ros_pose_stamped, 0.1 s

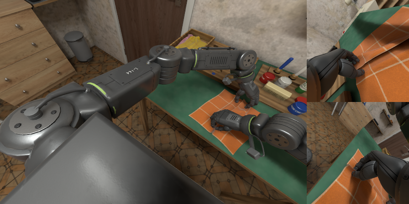R 402 -65 814, 11 4 -99, 16 99 5, 2, tips 15 32 105, 17 45 105, 3 48 105, -10 53 102, -23 54 92. L 576 -112 818, 7 -3 -100, 16 99 -2, 30, tips 16 -31 105, 18 -73 105, 3 -74 106, -10 -75 102, -23 -75 92. Base. Head 34 57. Camera 111 38 1280, 44 31 -84, 57 -82 0
right_pose: {position: {x: 0.4018, y: -0.0649, z: 0.8139}, orientation: {x: 0.082, y: 0.995, z: 0.023, w: 0.054}}
right_gripper: {position: 0.0020}
right_thumb: {thumb_x: 0.0149, thumb_y: 0.0321, thumb_z: 0.1048}
right_index: {index_x: 0.0174, index_y: 0.0452, index_z: 0.1051}
right_middle: {middle_x: 0.0030, middle_y: 0.0481, middle_z: 0.1053}
right_ring: {ring_x: -0.0103, ring_y: 0.0532, ring_z: 0.1022}
right_little: {little_x: -0.0232, little_y: 0.0545, little_z: 0.0918}
left_pose: {position: {x: 0.5756, y: -0.1121, z: 0.8180}, orientation: {x: 0.079, y: 0.996, z: -0.014, w: 0.035}}
left_gripper: {position: 0.0301}
left_thumb: {thumb_x: 0.0159, thumb_y: -0.0312, thumb_z: 0.1048}
left_index: {index_x: 0.0180, index_y: -0.0735, index_z: 0.1054}
left_middle: {middle_x: 0.0034, middle_y: -0.0744, middle_z: 0.1055}
left_ring: {ring_x: -0.0102, ring_y: -0.0747, ring_z: 0.1024}
left_little: {little_x: -0.0229, little_y: -0.0751, little_z: 0.0917}
base: {forward: 0.0000, left: 0.0000, turn_left: 0.000}
head: {pan: 0.601, tilt: 0.999}

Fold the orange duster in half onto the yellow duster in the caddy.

right_pose: {position: {x: 0.4020, y: -0.0650, z: 0.8131}, orientation: {x: 0.082, y: 0.995, z: 0.024, w: 0.054}}
right_gripper: {position: 0.0005}
right_thumb: {thumb_x: 0.0157, thumb_y: 0.0330, thumb_z: 0.1046}
right_index: {index_x: 0.0174, index_y: 0.0439, index_z: 0.1047}
right_ring: {ring_x: -0.0103, ring_y: 0.0530, ring_z: 0.1021}
right_little: {little_x: -0.0233, little_y: 0.0543, little_z: 0.0919}
left_pose: {position: {x: 0.5760, y: -0.1122, z: 0.8175}, orientation: {x: 0.079, y: 0.996, z: -0.014, w: 0.035}}
left_gripper: {position: 0.0302}
left_thumb: {thumb_x: 0.0161, thumb_y: -0.0317, thumb_z: 0.1050}
left_index: {index_x: 0.0177, index_y: -0.0733, index_z: 0.1057}
left_middle: {middle_x: 0.0035, middle_y: -0.0746, middle_z: 0.1055}
left_ring: {ring_x: -0.0102, ring_y: -0.0749, ring_z: 0.1024}
left_little: {little_x: -0.0230, little_y: -0.0761, little_z: 0.0915}
base: {forward: 0.0001, left: 0.0000, turn_left: 0.000}
